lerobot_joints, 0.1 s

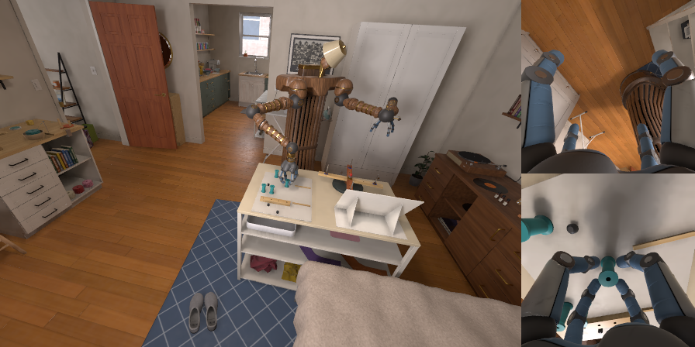R joints 80 88 -118 113 77 -66 39, 494 -487 859, 0 0 -100, 100 -6 0, 49, tips 0 -34 179, 34 0 179, 0 34 179, -34 0 179. L joints 6 86 86 126 -90 -95 30, 251 663 1080, 0 0 -100, 95 -31 0, 195, tips 0 110 179, 110 0 179, 0 -110 179, -110 0 179. Torso joints 367. Base. Camera 1699 -1247 1790, -78 34 -53, 37 93 6
{"right_j1.pos": 80.2, "right_j2.pos": 87.9, "right_j3.pos": -117.8, "right_j4.pos": 112.9, "right_j5.pos": 77.1, "right_j6.pos": -66.2, "right_j7.pos": 39.1, "right_grip.pos": 25, "right_thumb_x.pos": 0.0, "right_thumb_y.pos": -33.9, "right_thumb_z.pos": 178.7, "right_index_x.pos": 34.1, "right_index_y.pos": -0.2, "right_index_z.pos": 179.0, "right_middle_x.pos": -0.1, "right_middle_y.pos": 34.3, "right_middle_z.pos": 178.7, "right_ring_x.pos": -33.9, "right_ring_y.pos": 0.1, "right_ring_z.pos": 178.6, "left_j1.pos": 6.0, "left_j2.pos": 85.9, "left_j3.pos": 86.3, "left_j4.pos": 125.9, "left_j5.pos": -89.6, "left_j6.pos": -94.6, "left_j7.pos": 30.2, "left_grip.pos": 100, "left_thumb_x.pos": 0.0, "left_thumb_y.pos": 109.7, "left_thumb_z.pos": 178.8, "left_index_x.pos": 109.8, "left_index_y.pos": 0.0, "left_index_z.pos": 178.8, "left_middle_x.pos": 0.0, "left_middle_y.pos": -109.8, "left_middle_z.pos": 178.8, "left_ring_x.pos": -109.8, "left_ring_y.pos": 0.0, "left_ring_z.pos": 178.8, "t1.pos": 367.2, "forward.pos": 0.0, "left.pos": 0.0, "turn_left.pos": 0.0}

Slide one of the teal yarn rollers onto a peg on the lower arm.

{"right_j1.pos": 80.2, "right_j2.pos": 87.9, "right_j3.pos": -117.8, "right_j4.pos": 113.0, "right_j5.pos": 77.1, "right_j6.pos": -66.2, "right_j7.pos": 39.2, "right_grip.pos": 21, "right_thumb_x.pos": 0.0, "right_thumb_y.pos": -28.9, "right_thumb_z.pos": 178.7, "right_index_x.pos": 29.1, "right_index_y.pos": -0.2, "right_index_z.pos": 179.0, "right_middle_x.pos": -0.1, "right_middle_y.pos": 29.3, "right_middle_z.pos": 178.7, "right_ring_x.pos": -29.9, "right_ring_y.pos": 0.1, "right_ring_z.pos": 178.6, "left_j1.pos": 6.0, "left_j2.pos": 85.9, "left_j3.pos": 86.3, "left_j4.pos": 125.9, "left_j5.pos": -89.6, "left_j6.pos": -94.6, "left_j7.pos": 30.2, "left_grip.pos": 100, "left_thumb_x.pos": 0.0, "left_thumb_y.pos": 109.7, "left_thumb_z.pos": 178.8, "left_index_x.pos": 109.8, "left_index_y.pos": 0.0, "left_index_z.pos": 178.8, "left_middle_x.pos": 0.0, "left_middle_y.pos": -109.8, "left_middle_z.pos": 178.8, "left_ring_x.pos": -109.8, "left_ring_y.pos": 0.0, "left_ring_z.pos": 178.8, "t1.pos": 367.2, "forward.pos": 0.0, "left.pos": 0.0, "turn_left.pos": 0.0}
